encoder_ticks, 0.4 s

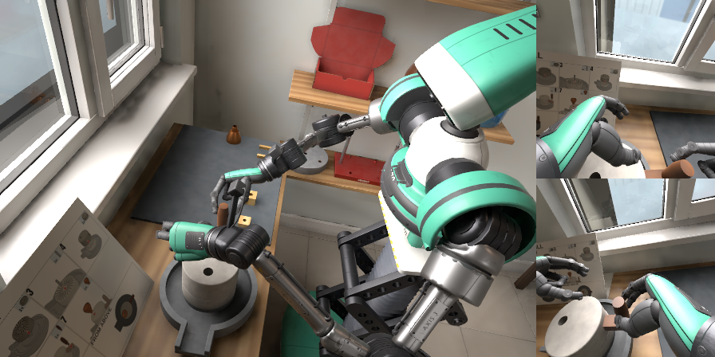R joints 44 31 -57 119 14 -68 106, 500 40 183, 24 69 -69, 94 -34 -2, 21, tips 17 27 124, 24 63 125, 6 62 125, -10 43 56, -22 42 51. L joints 30 36 -16 109 51 -63 53, 565 140 216, 13 -70 -71, -98 -17 0, 65, tips 15 -6 124, 23 -87 126, 6 -87 125, -10 -40 66, -21 -39 59. Torso joints 289. Base. Camera 454 682 849, -6 -76 -64, -99 -5 14
2547,2403,1404,3400,2210,1279,3253,21,17,27,124,24,63,125,6,62,125,-10,43,56,-22,42,51,2387,2458,1861,3284,2631,1332,2653,65,15,-6,124,23,-87,126,6,-87,125,-10,-40,66,-21,-39,59,289,0,0,2048

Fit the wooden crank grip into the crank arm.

2547,2403,1404,3399,2210,1279,3253,27,16,23,125,24,66,126,6,64,125,-10,44,56,-22,42,51,2387,2459,1861,3284,2631,1332,2653,65,15,-6,124,23,-87,126,6,-86,125,-10,-40,66,-21,-39,60,289,0,0,2048
